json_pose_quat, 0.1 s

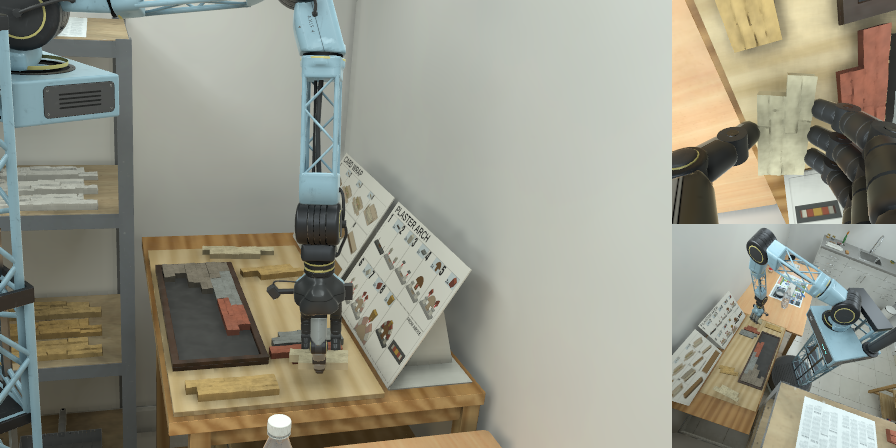R 413 -458 81, 6 -5 -100, 73 68 1, 49, tips 0 -38 176, 30 35 178, 0 35 178, -30 35 178. Camera -619 -1417 870, 69 63 -34, 69 -72 8
{"arm": {"position": [0.413, -0.458, 0.081], "rotation": [0.037, 0.400, 0.916, -0.013], "gripper": 0.049, "thumb": [0.000, -0.038, 0.176], "index": [0.030, 0.035, 0.178], "middle": [0.000, 0.035, 0.178], "ring": [-0.030, 0.035, 0.178]}}

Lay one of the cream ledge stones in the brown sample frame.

{"arm": {"position": [0.411, -0.444, 0.090], "rotation": [0.058, 0.431, 0.900, -0.020], "gripper": 0.034, "thumb": [0.000, -0.019, 0.171], "index": [0.030, 0.026, 0.176], "middle": [0.000, 0.026, 0.176], "ring": [-0.030, 0.025, 0.175]}}
